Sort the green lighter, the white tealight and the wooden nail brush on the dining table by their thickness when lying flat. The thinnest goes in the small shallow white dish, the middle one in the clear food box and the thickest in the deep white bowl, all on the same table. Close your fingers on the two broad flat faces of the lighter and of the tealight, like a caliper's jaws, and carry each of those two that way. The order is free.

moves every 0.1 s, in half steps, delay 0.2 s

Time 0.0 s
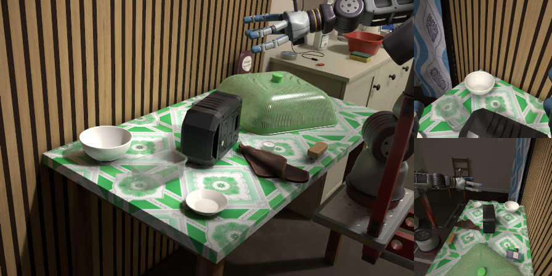C526 R538572553404528499498495600126t518426647i518574647m482574647r482426647e692544549

hold
B500503500
B500512500
B500524500
B501537500
B501547500
B501556500
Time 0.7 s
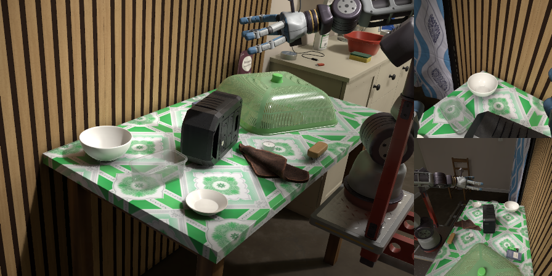C526 R534572548404528499498495600126t518426647i518574647m482574647r482426647e690544546

B501563500
B501567500
B501568500
B501567500
B501565500
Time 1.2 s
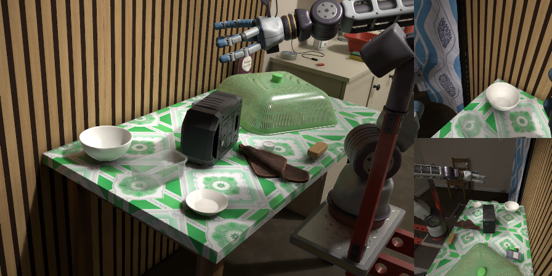C526 R515572523404528499498495600126t518426647i518574647m482574647r482426647e671544523

B501560500
B501552500
B501542500
B500531500
B500519500
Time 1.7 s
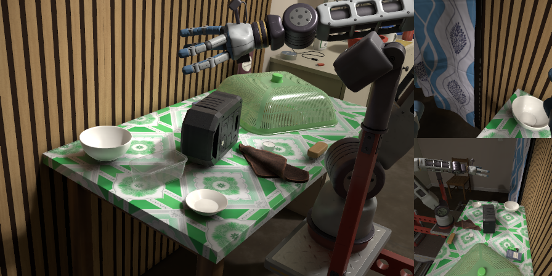C526 R496572499404528499498495600126t518426647i518574647m482574647r482426647e651544497

hold
hold
hold
hold
hold
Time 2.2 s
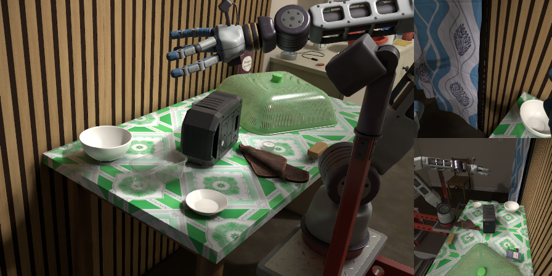C526 R492572494404528499498495600126t518426647i518574647m482574647r482426647e646544490

R510502507506500498500t500502500i500498500m500498500r500502500
R523506516512498499500t500505500i500495500m500495500r500505500
R543514527522498496500t500508500i500492500m500492500r500508500
R556522538529498492500t500510500i500490500m500490500r500510500
R566528544534498488500t500510500i500490500m500490500r500510500
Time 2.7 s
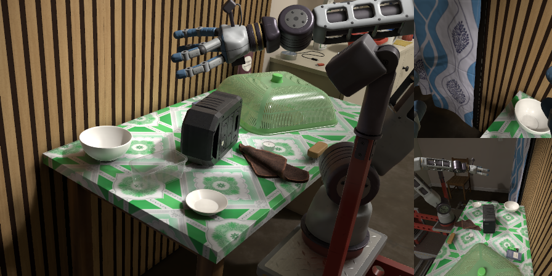C526 R495573496404529500497489599124t518430647i518570647m482570647r482430647e648545489

R567534547538498487500t500508500i500490500m500490500r500510500
R570540549537498485500t500506500i500489500m500489500r500511500
R570544549536500481500t500505500i500489500m500489500r500511500
R567544547534502480500t500506500i500489500m500489500r500511500
R566546548533502478500t500507500i500489500m500489500r500511500
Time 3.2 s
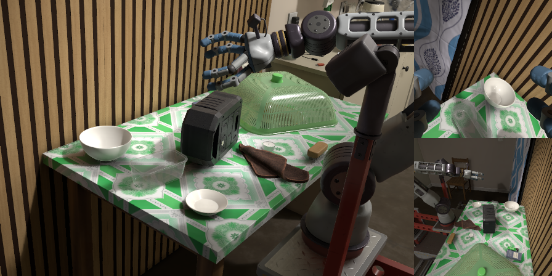C526 R513582507408537509492460591094t518444647i518553647m482553647r482447647e660554474

R568548549533504476500t500508500i500489500m500489500r500511500
R569550551530504473500t500508500i500496500m500496500r500504500
R569550551527506470500t500508500i500496500m500496500r500504500
R567552552524506466500t500508500i500497500m500497500r500503500
R569552553519506465500t500501500i500493499m500493499r500507499
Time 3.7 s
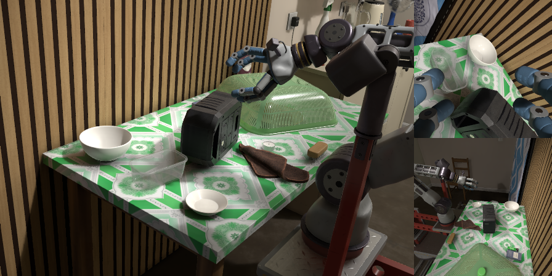C526 R531594520417551523483438577069t518455647i518540647m482540647r482460647e659562451

R570554555512506463500t500508499i500482497m500482497r500518497
R570554557506504461500t500502500i500500499m500500499r500500499
R568554558499502459500t500502500i500505501m500505501r500495501
R568554558493500460500i500509501m500509501
R568552558485498463500
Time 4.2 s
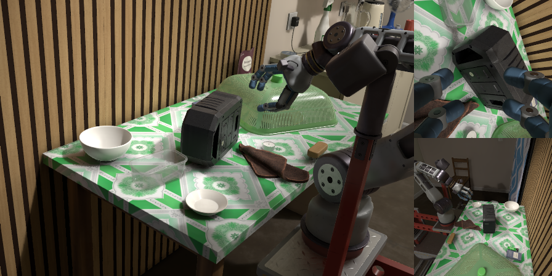C526 R549609534438571533465437569051t518463647i518531646m482531646r482469646e638561431

R568550556478496467500
R565548554473494472500
R563546555471490477500
R563546553467488480500
R562544551465486487500
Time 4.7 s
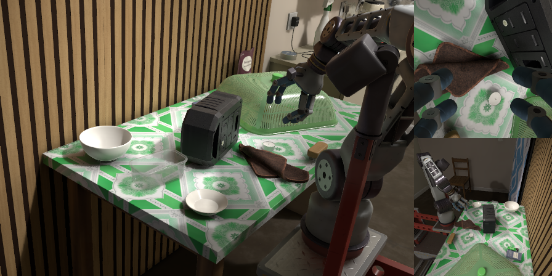C526 R567622547460590517447462576058t518463647i518537646m482537646r482463647e610546443

R562544551464484491500
R562544551466482497500
R562544551467480501500
R564544550468480505500
R564546550469478509500
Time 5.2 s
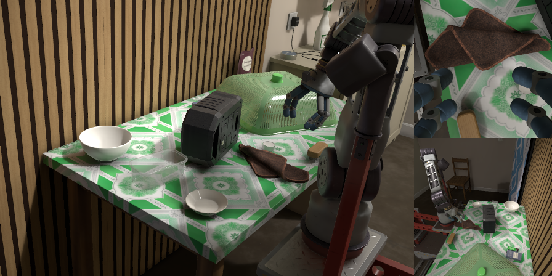C526 R584634559467593483434490574058t518463647i518537646m482537646r482463647e600534481

R561546547472478512500
R556544544475480513500
R543534534482484511500
R529524521490490507500
R515512508
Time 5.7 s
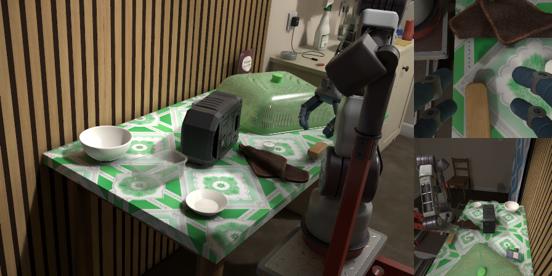C526 R600645571464581454421500562058t518463647i518537646m482537646r482463647e606538522

R505504503498498501500
hold
hold
R499506498
R499514496
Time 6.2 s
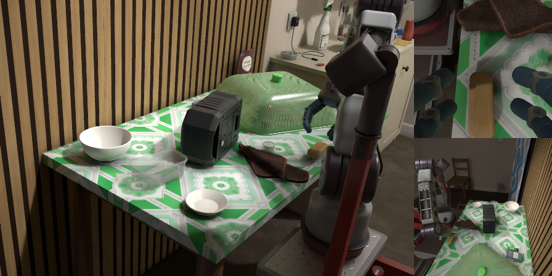C526 R603647572464579450419500559058t518463647i518537646m482537646r482463647e608541530

R498528494
R500538494500502500500
R501540496
R499536498
R499528498
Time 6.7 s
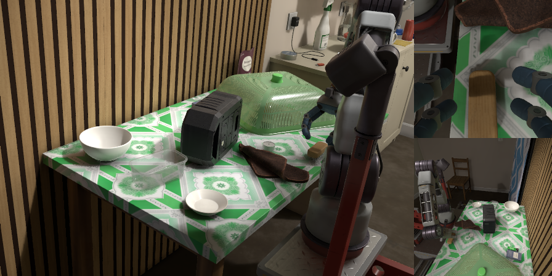C526 R603654571463579450420500559058t518463647i518537646m482537646r482463647e609542533

R500518500
R500508500
hold
hold
hold
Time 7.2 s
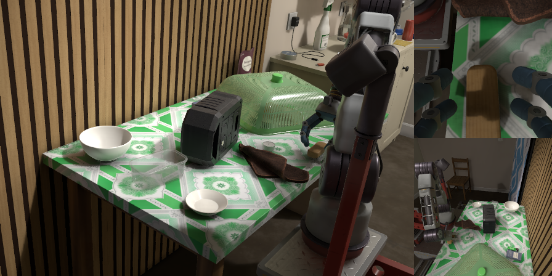C526 R603659571463579450420500559058t518463647i518537646m482537646r482463647e610544536

R500502500t500504500i500497500m500497500r500504500
Rt500507500i500493500m500493500r500507500
Rt500510500i500490500m500490500r500510500
Rt500511500i500489500m500489500r500511500
Rt500502499i500498500m500498500r500503499
Rt500508498i500490498m500490498r500511497
Rt500503500i500498500m500498500r500503500
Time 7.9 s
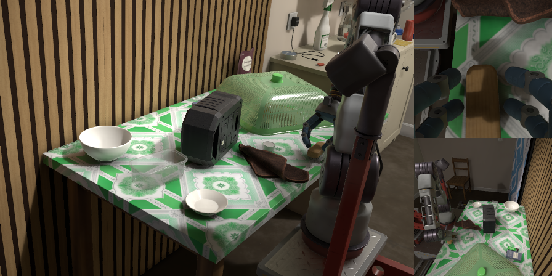C526 R603659571463579450420500559039t518473647i518528647m482528647r482473647e610544536

Rt500504500i500496500m500499500r500500501
Rt500501500i500496500m500494499r500506499
Rt500507497i500487496m500485495r500515495
Rt500511496i500482493m500478493r500521492
Rt500508497i500487495m500481494r500519493
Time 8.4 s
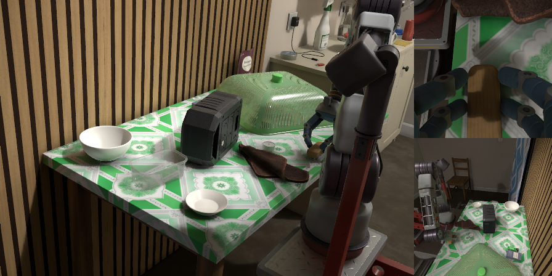C526 R603659571463579450420500559027t518479646i518522646m482525646r482476647e610544536

Rt500502499i500497499m500484495r500516495
Rt500491504i500514506m500497501r500502501
hold
Rm500496501
Rm500495500r500504499
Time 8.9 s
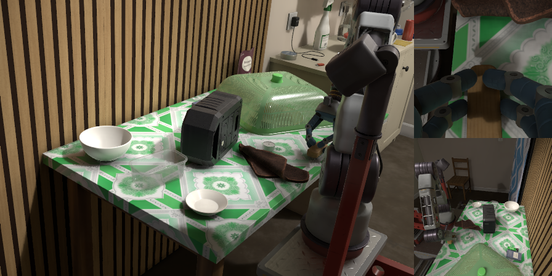C526 R603659571463579450420500559009t518485644i518510643m482524646r482477647e610544536

R500500500t500501500i500499500m500497499r500503499
R500490500t500505500i500495500m500498499
R498478501
R489454499502504499500t500505500i500495500r500502499
R479434498500508500500t500505500i500495500
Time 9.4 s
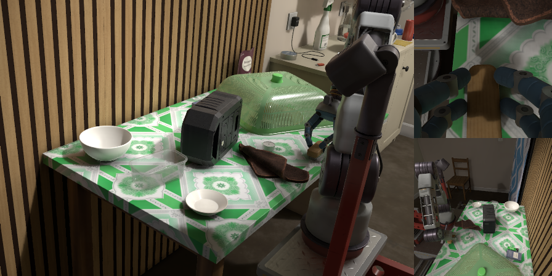C526 R603657571463579450420500559018t518483647i518517647m482525648r482476647e609543535

R463416494500512500500t500505500i500495500
R448412494500516500500t500505500i500495500
R433410490500518500500t500505500i500495500r500502499
R424416490498518501500t500505500i500495500
R418422488499518502500t500505500i500495500r500501500
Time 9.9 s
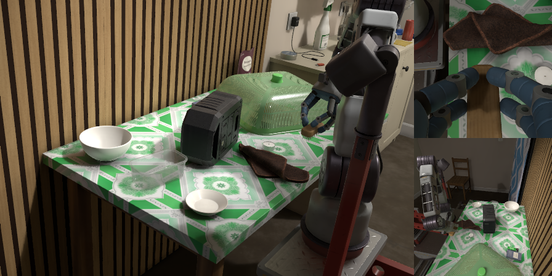C526 R594639570459579455426500567005t518490647i518511647m482525647r482475647e605538522

R413430487501518502500t500501500i500499500m500496499r500502500
R406438485501520502500t500503498i500494497m500490497r500509498
R403444486500520500500t500509495i500486492m500482494r500517494
R398452485501520502500t500514492i500479488m500475490r500525490
R394458486501518502500t500507496i500488494m500484495r500515495
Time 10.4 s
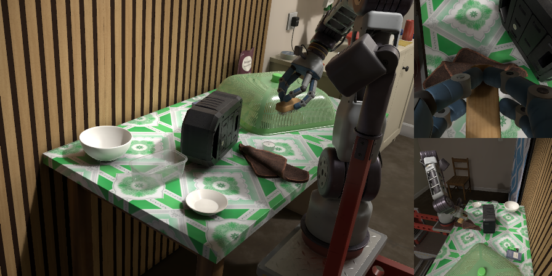C526 R570620567452579462438500578000t518494646i518507646m482523647r482475647e600534505

R392466485499518502500t500500499i500499500m500494499r500505499
R392470485499520502500t500499500
R389476483501520502500i500499499
R387480484501520502500
R385488485501520502500
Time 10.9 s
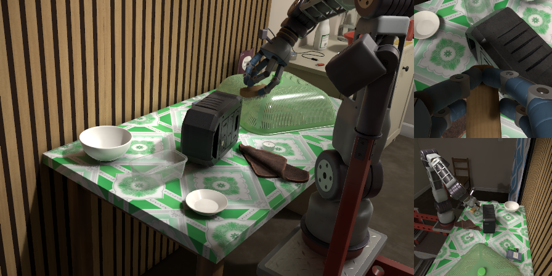C526 R543610563447579470452500588000t518493646i518506646m482524647r482475647e599533495

R388492486501520502500
R386498486500520500500t500502499
R386502486500520500500t500507497i500490496m500485495r500514496
R385508485501520502500t500508497i500488495m500484495r500515496
R385510485501518502500t500501499i500498499m500494498r500506498
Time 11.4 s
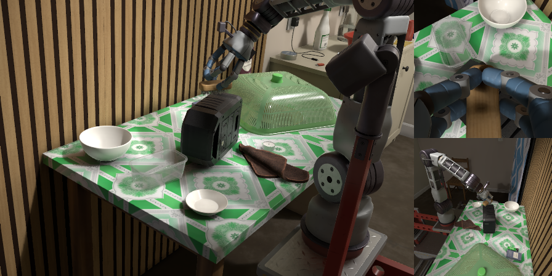C526 R513607559443579480467501594000t518493646i518507645m482524647r482476647e598533494

R385518485501518502500
R388522486502520501500t500501499
R390528485502520501500t500501500r500506499
R388532486501520502500
R390540487500520500500
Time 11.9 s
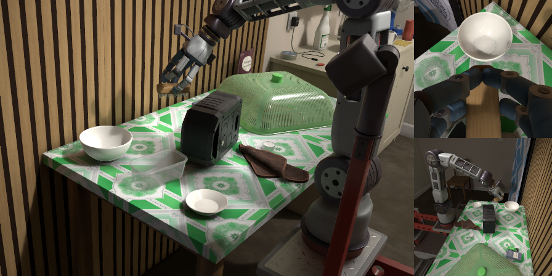C526 R484611555440579490484500599000t518493645i518506645m482524647r482475646e590534501

R392546487500520500500t500502499
R397556488502518501500t500503499
R403564488502518501500
R414570489501518502500i500497499
R424570490501518502500
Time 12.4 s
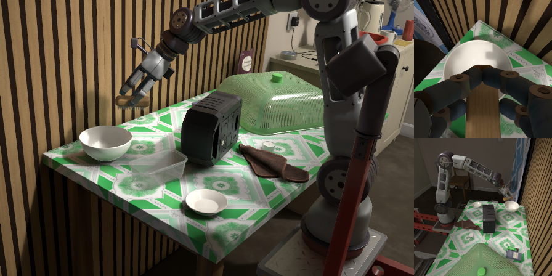C526 R454624552439579501502500600000t518493646i518507645m482523647r482475647e569539508

R445558495501514502500
R465542495500508500500i500497499
R485522498
hold
hold
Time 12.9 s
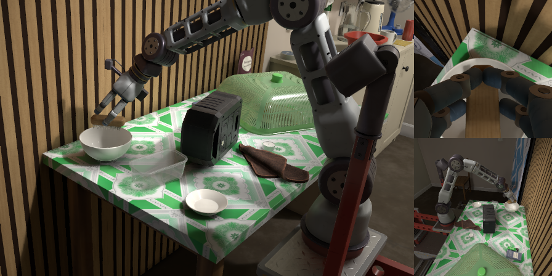C526 R441636550439579507512500599000t518493646i518507645m482523647r482475647e557544511

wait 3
R501498502
hold
R501500502
hold
hold
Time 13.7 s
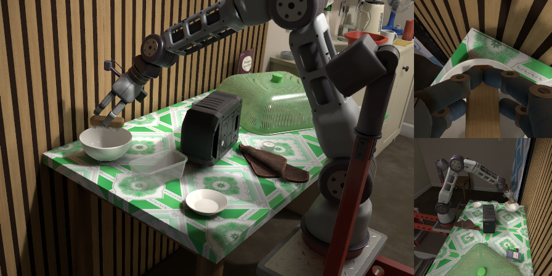C526 R441636550439579507512500599000t518493646i518507645m482523647r482475647e556545511

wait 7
R500508500
R499520498
R499538496
R497550497
R499558496
R499554498502502499500
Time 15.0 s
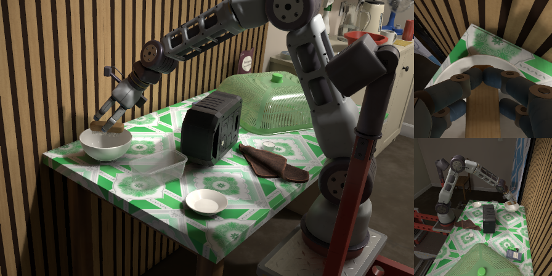C526 R441642550439579507512500599000t518493646i518507645m482523647r482475647e555545511

R499542498
R500534500
R500520500
R500512500
hold
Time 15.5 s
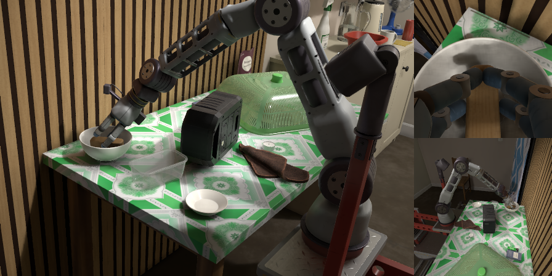C526 R441653550439579508513499599000t518493646i518507645m482523647r482475647e549549513

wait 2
R500502500t500501500i500498500
R500504500t500493501i500506501m500499499r500502499
Rt500483501i500518501m500505500r500496500
Rt500478501i500524501m500508500r500493500
Rt500482500m500508500r500493500
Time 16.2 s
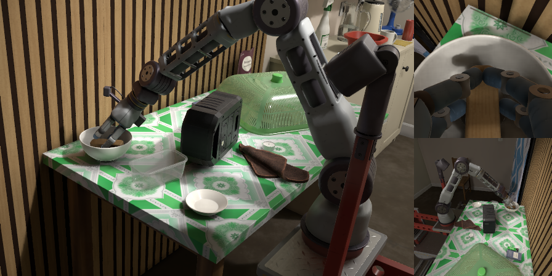C526 R440655550439579508513499599000t518492646i518508646m482524646r482475647e548549514

Ri500511500m500505500r500496500
hold
hold
hold
hold
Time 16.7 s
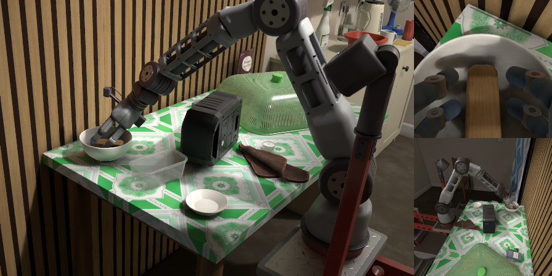C526 R440655550439579508513499599047t518468647i518532647m482532647r482468647e548549514

R502490499t500502500i500497500m500498500r500502500
R504480499t500501500i500498500
R506462500t500506499i500491498m500492499r500509498
R511452503t500501500i500498500m500499500r500502500
R519448515500502500500t500502500i500497500m500497500r500503500
R530458533498506499500i500502501m500501501r500498501
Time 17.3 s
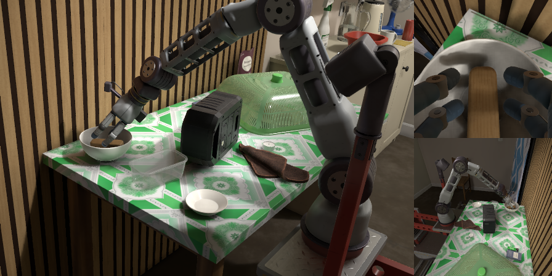C526 R441649550439579508513499599039t518472646i518527646m482528646r482473646e551548513

R543470556496512495500i500501500
R552482575496516493500r500499500
R557492586497516490500
R560496589497518490500
R560498589497518490500
